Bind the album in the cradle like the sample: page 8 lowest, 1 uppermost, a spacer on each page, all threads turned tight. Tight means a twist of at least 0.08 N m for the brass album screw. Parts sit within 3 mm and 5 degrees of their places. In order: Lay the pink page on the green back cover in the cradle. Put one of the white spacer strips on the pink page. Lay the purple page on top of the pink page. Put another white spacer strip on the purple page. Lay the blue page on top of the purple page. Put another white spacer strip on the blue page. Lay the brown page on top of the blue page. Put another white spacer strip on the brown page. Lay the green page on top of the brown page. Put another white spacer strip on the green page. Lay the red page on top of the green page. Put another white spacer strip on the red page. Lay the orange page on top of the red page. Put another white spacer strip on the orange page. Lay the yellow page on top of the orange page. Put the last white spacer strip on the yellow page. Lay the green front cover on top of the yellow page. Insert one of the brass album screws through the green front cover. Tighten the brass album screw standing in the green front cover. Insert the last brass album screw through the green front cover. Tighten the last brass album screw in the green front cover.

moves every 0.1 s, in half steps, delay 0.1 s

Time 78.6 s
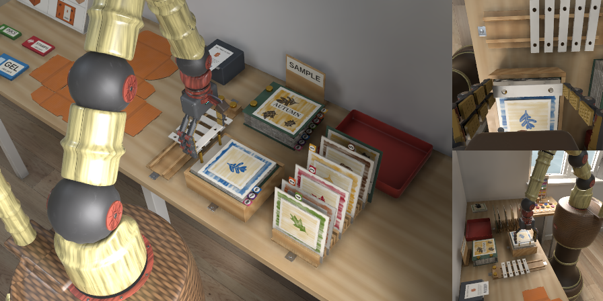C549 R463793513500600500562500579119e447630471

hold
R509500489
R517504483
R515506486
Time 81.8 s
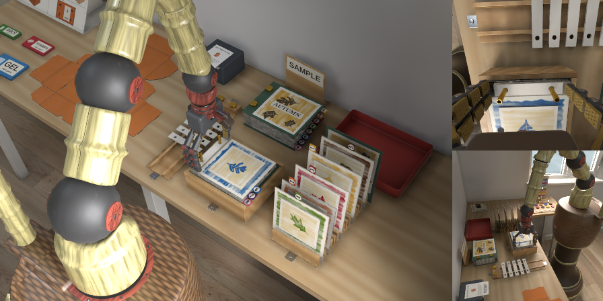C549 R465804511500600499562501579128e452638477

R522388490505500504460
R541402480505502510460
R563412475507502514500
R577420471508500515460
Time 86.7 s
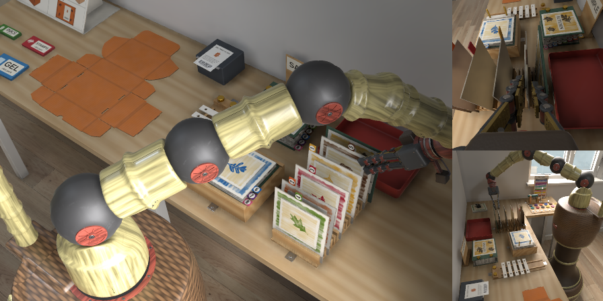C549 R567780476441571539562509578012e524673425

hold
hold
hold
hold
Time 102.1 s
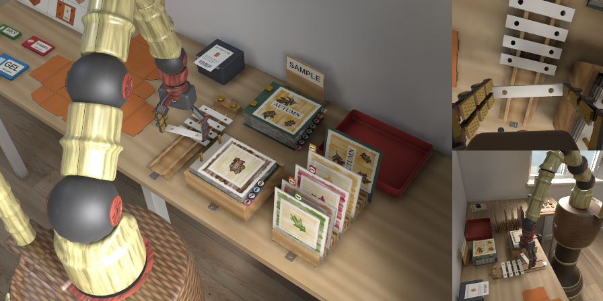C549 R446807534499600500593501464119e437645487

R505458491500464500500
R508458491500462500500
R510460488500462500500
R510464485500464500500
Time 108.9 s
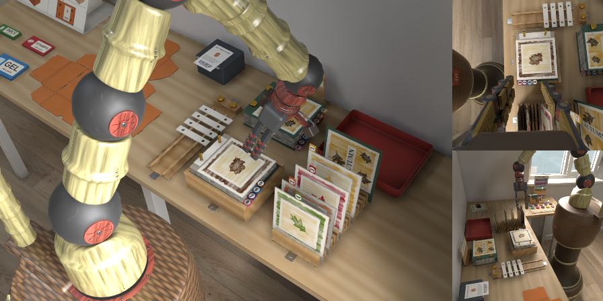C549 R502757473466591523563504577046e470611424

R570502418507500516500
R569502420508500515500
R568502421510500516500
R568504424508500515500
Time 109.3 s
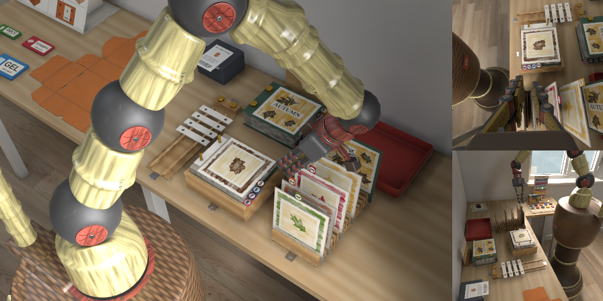C549 R518757455455584530563506578014e485618415

R564510428507502514500
R558518436508502512500
R550532448507500511500
R545544457505500510500
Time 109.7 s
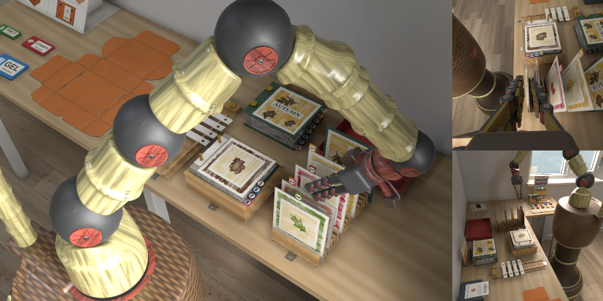C549 R532759440446576536563507577014e500629406

R541552464505500510500
R535550469505500507500
R518532482
R502508494
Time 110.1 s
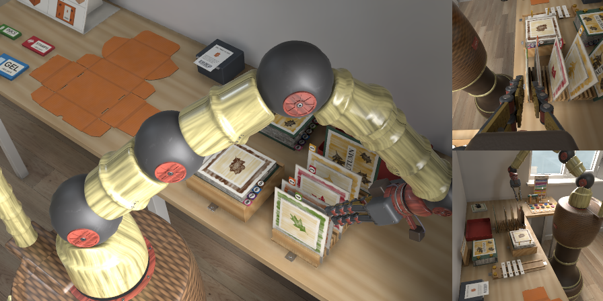C549 R543770431440570539562509578014e513644400

hold
hold
hold
hold
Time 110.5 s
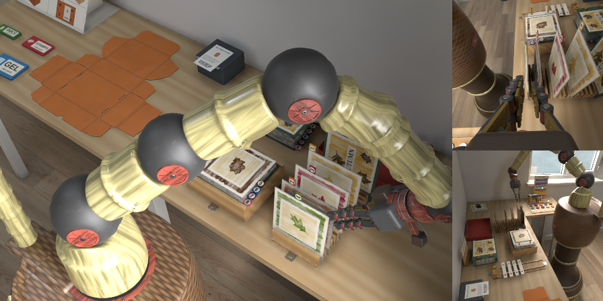C549 R543771431441570539562508578014e514645400

hold
R496498502
hold
hold
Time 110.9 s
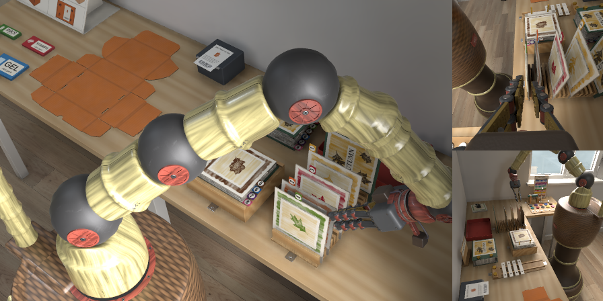C549 R543772431441570539562509578014e514645400

hold
R482514508
R467532520
R459538523
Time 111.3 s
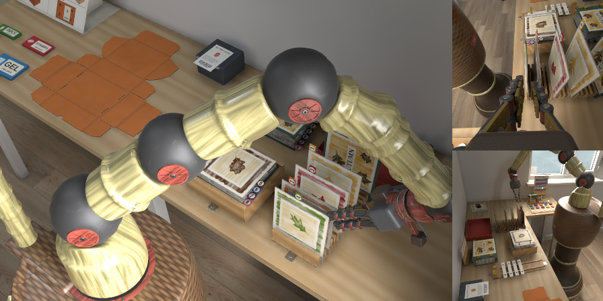C549 R542773431441571539562508578014e514646400

R463534521500500500500
R477520512
R492504503500500500500
hold
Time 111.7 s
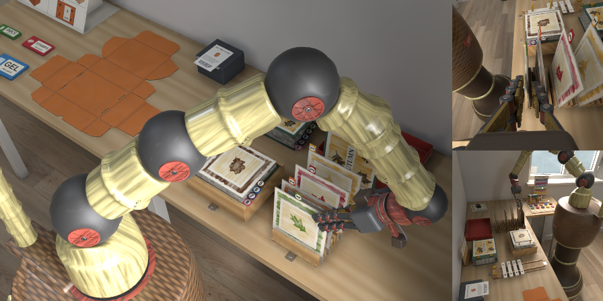C549 R535781436440570539562509578014e515648403

R497496497500500500486
hold
R497496500
hold
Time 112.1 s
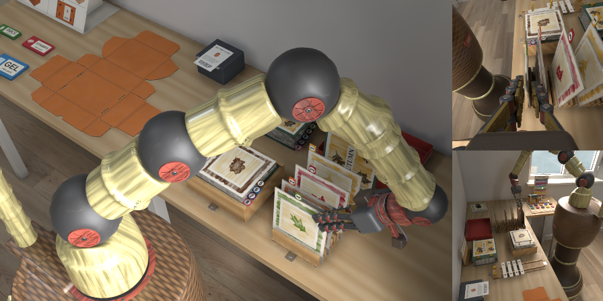C549 R535781436440570539562509578014e515648403

hold
hold
hold
hold
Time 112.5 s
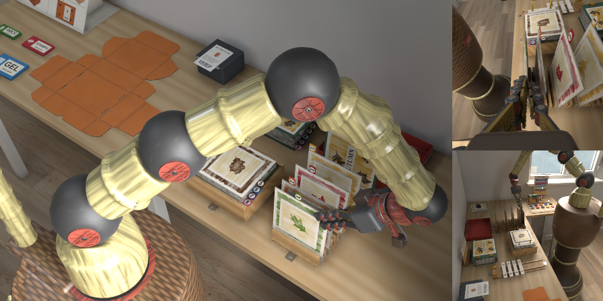C549 R535781436440570539562509578002e515648403

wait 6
R496496499
hold
hold
hold
R496474502
R496450505500500503500
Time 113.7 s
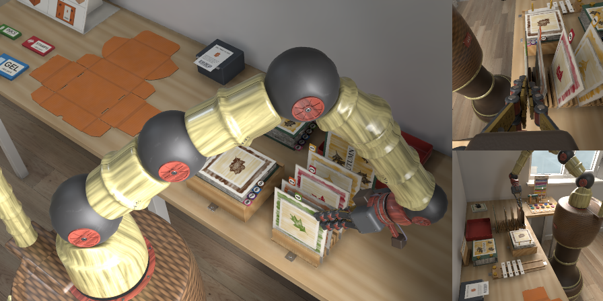C549 R535781436441570539562509578001e515648403

R494426510506500508500
R488412516511502515500
R486400520516502519500
R485394521517502520500
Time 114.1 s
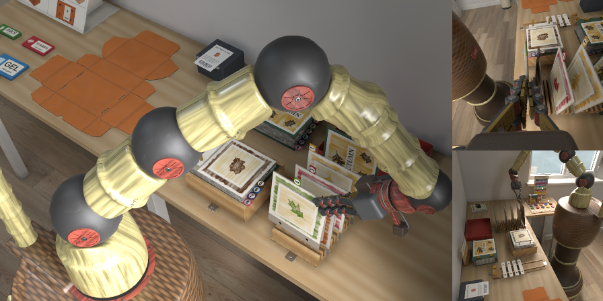C549 R534767438437565542562509578001e511641403

R485392521516502521500
R485394521516502521500
R483404523516504521500
R482416521513506522500
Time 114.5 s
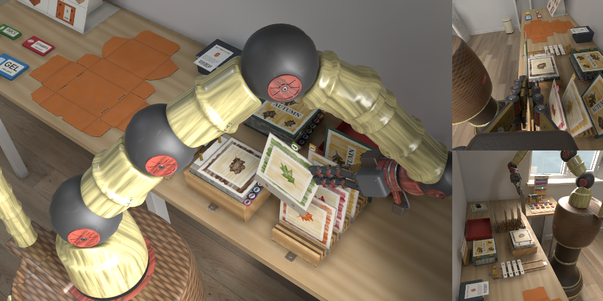C549 R531745443430551550562509578001e506636402

R472442523508510525500
R464468527501514527500
R454492529497518529500
R450506531492522530500
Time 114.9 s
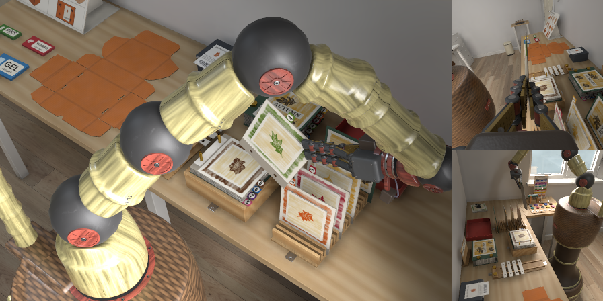C549 R526732448426536557565516574001e504633402

R448512529491522529500
R451512526491522529500
R451512526491522529500
R451514529489522528500
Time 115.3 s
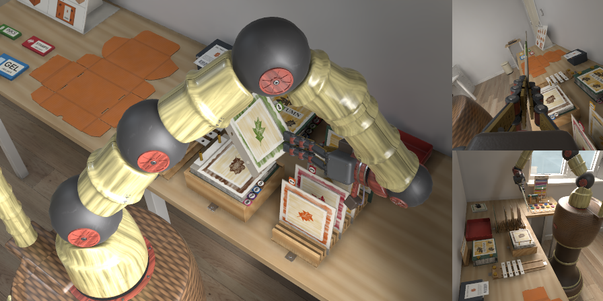C549 R516735455430523567570536561001e504634403

R451516529489520528500
R452518528491520529500
R455522525491522529500
R459526523490522531500
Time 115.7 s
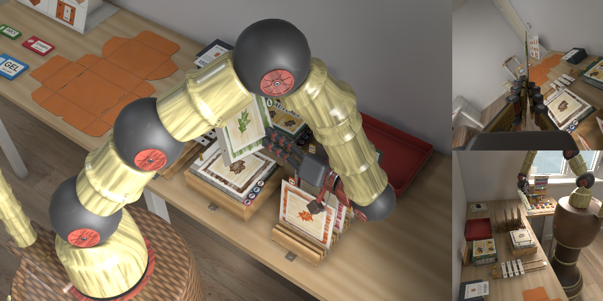C549 R506739461437514577569556547001e505635404

R461530521488522529500
R463532521489520528500
R466536518491520526500
R470540516491520526500
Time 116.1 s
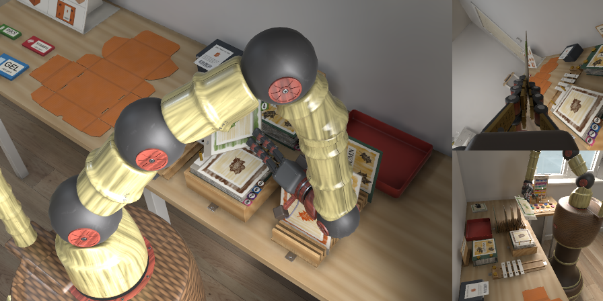C549 R498746466448507585561573531001e507640405

R473542513491520526500
R477544512491520526500
R478550510491520526500
R481554510489518525500
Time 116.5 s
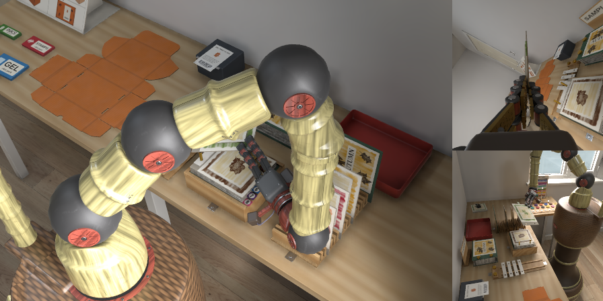C549 R493756470461504592548586517001e513650405

R482558508491520526500
R484560510491520526500
R482562508491520526500
R484564507489520528500
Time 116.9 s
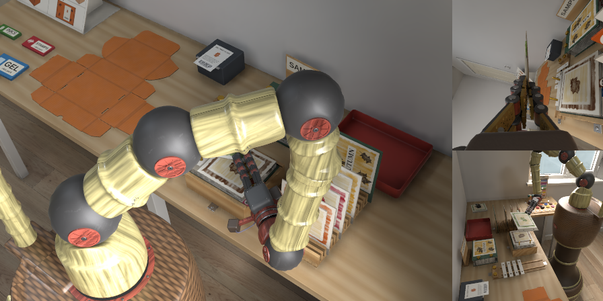C549 R490769472474503596531595505001e519664407

R485562508489520525500
R486558507492518522500
R489550504494510513500
R493538502498504506500
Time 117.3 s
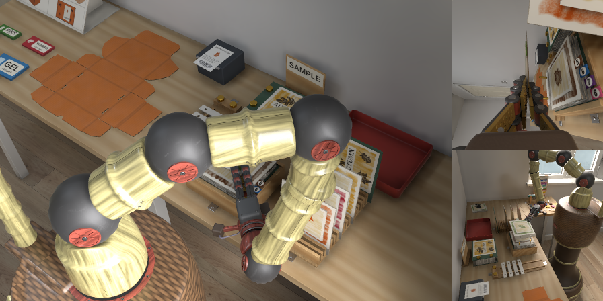C549 R487783474487506599512599495001e523679409

R497520500499502502500
hold
Re515500505
hold
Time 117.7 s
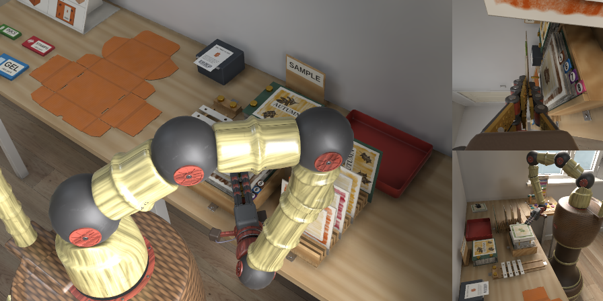C549 R487789474489507599509599494001e524685410

hold
R498500499
R497504497
R496506499
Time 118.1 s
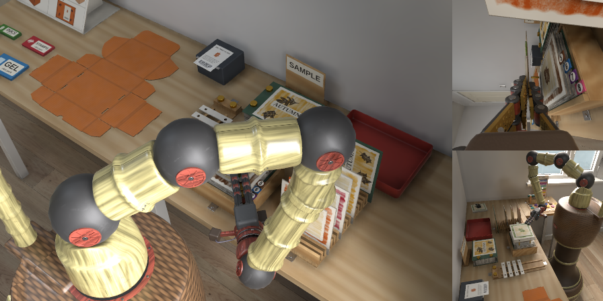C549 R487789474489507599509599494001e525685410

R497506500
R497510500
R496512499
hold
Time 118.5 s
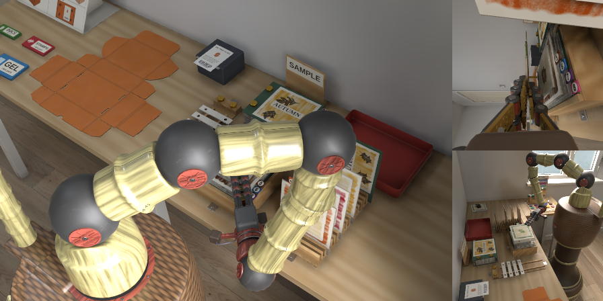C549 R487791474489507599509599494001e526688410

hold
hold
hold
R499518502e509522505
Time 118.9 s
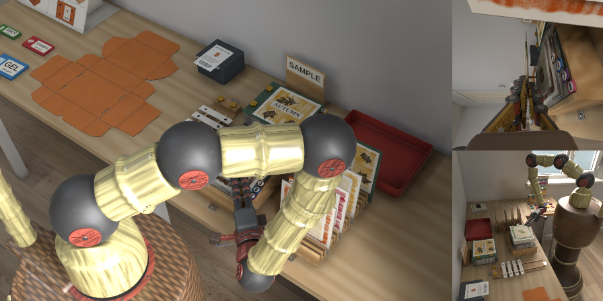C549 R487792474489507599509599494001e526689410

R499534502500498500510e512540508
R497526500500500500503
hold
R496496499
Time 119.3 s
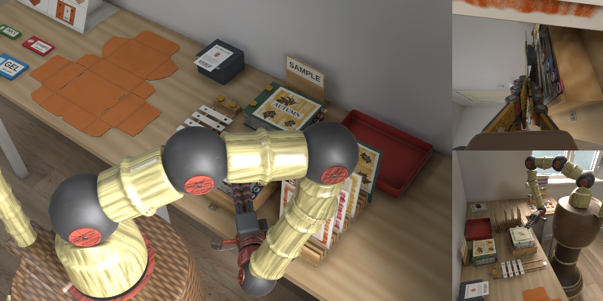C549 R487798474489507599509599494001e528695410

hold
hold
hold
hold
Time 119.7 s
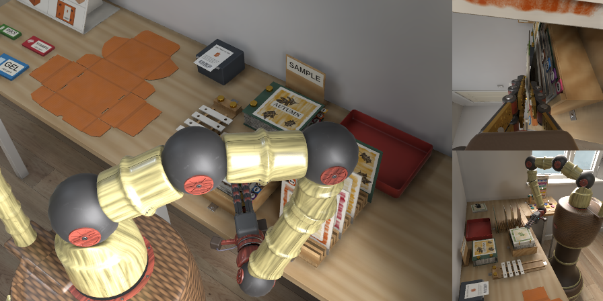C549 R487797474489507599509599494008e528695410

hold
hold
R503498487
R511498472
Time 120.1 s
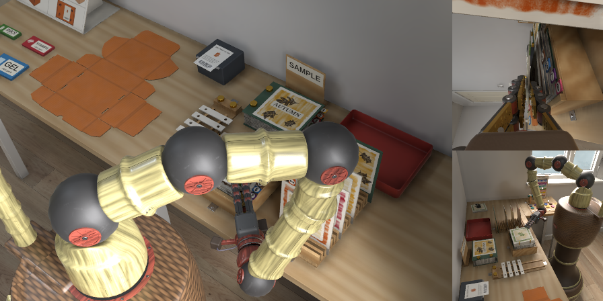C549 R487798474489507599509599494008e528695410

R515496461
R515496455
R512496449
R506488453498498499500
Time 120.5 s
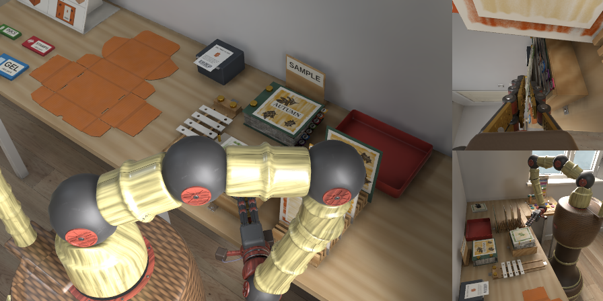C549 R490798465489507599509599494008e529694399

R498458480487494494500
R488426514475490486500
R481418534471486485500
R477426539471486485540
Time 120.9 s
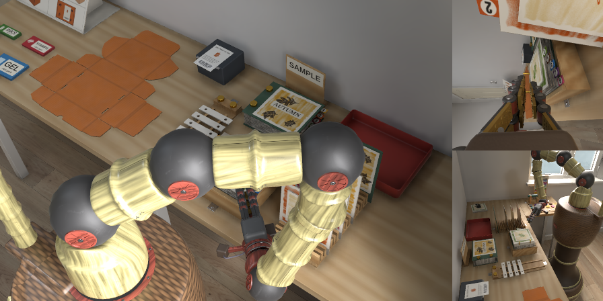C549 R490787462485520597516597482008e525677394

R477440546472486484540
R470452556471486485540
R464466569471486485540
R458476580469488484540
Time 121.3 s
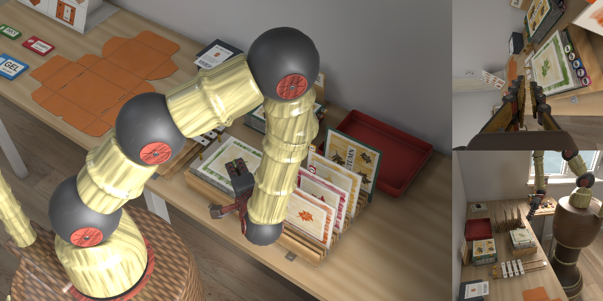C549 R484776474479544588529588463010e509646413

R455484583470488482540e380420597
R455488583472486484540
R455492580471486485540
R459494581471488485540
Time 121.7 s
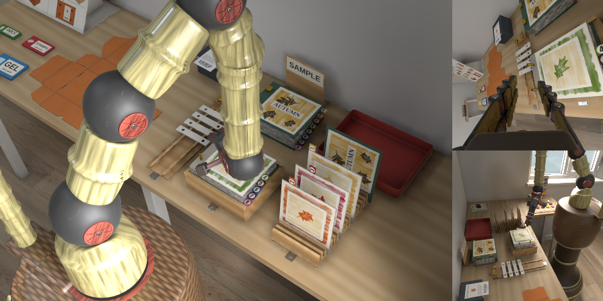C549 R475774492478565573543574448043e484627433

R459500578472488484540
R459504578472488484540
R461510580471488485540
R460514577471488485540
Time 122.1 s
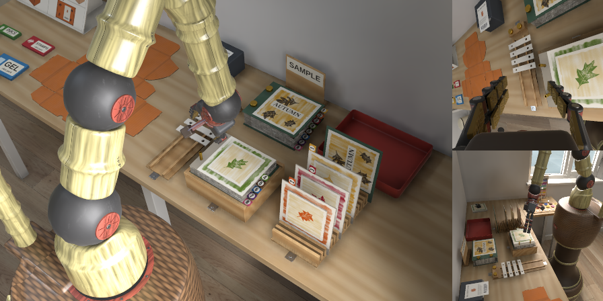C549 R466775510480582554556555437079e462619446

R467514566475488486540
R473512556481490489540
R477514549482492490500
R477514546484494491500
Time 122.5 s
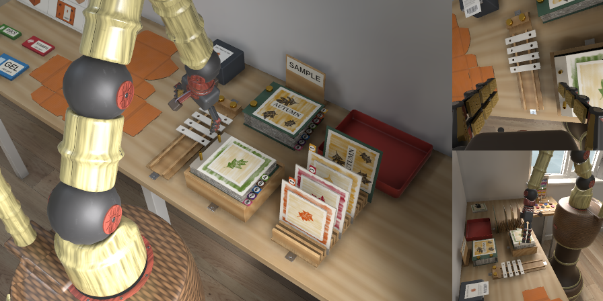C549 R458779525485592536566536434114e451621457

R475514544484494491500
R476516543484492491500
R478524544484492491500
R478536544479492490500
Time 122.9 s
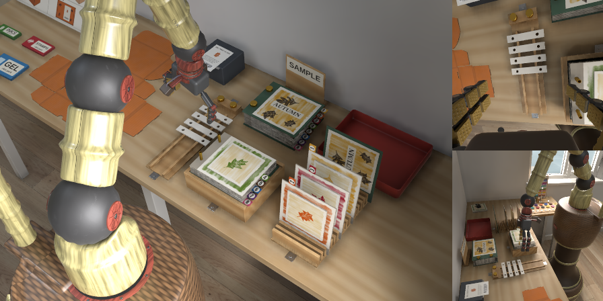C549 R453783535490597522572523434132e444626467

R480550536479492490500
R486560525484494491500
R492568512488494492500
R499574502490496494500
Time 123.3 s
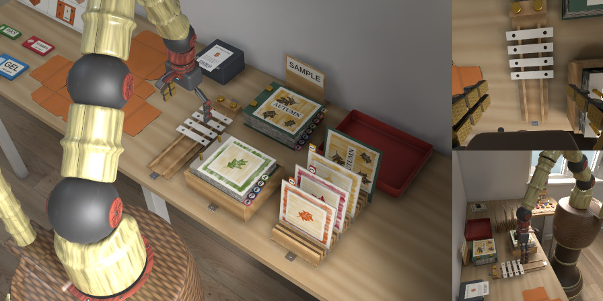C549 R449796543496600507576508436132e440638480

R501580493491496495500
R502580491494496495500
R501556493495498496500
R500520497
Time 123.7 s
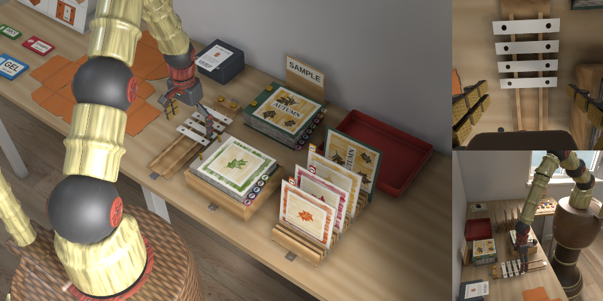C549 R450813543499600500578500438132e439652490

hold
hold
hold
hold
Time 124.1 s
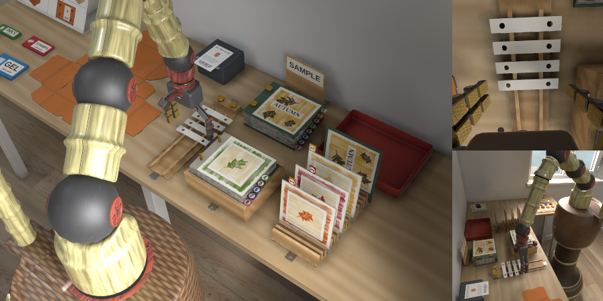C549 R450814543500600499578500438132e439654491

hold
R503496497
hold
R503496497
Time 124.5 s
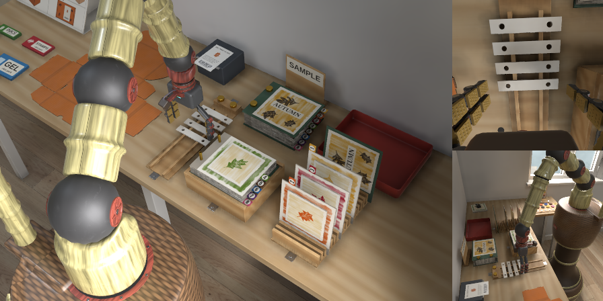C549 R450814543500600499578500438132e439655492

hold
hold
R500510497
R500524497
R500530494
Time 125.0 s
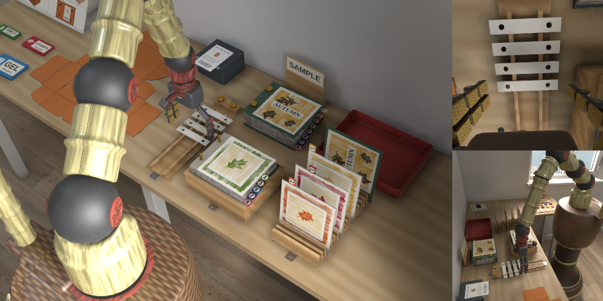C549 R450815543500600500578500438132e439655492

R500526497503498500500
R500514497
hold
hold
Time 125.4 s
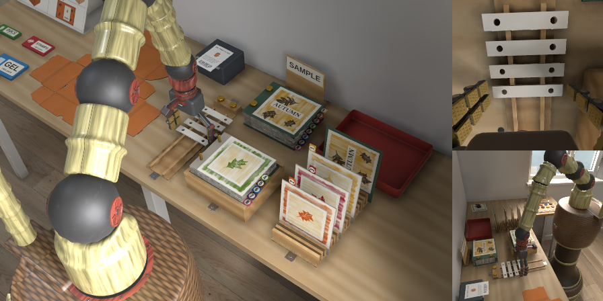C549 R450821543500600500579500438132e440660494

R500496497500500500480
R501496498
hold
hold
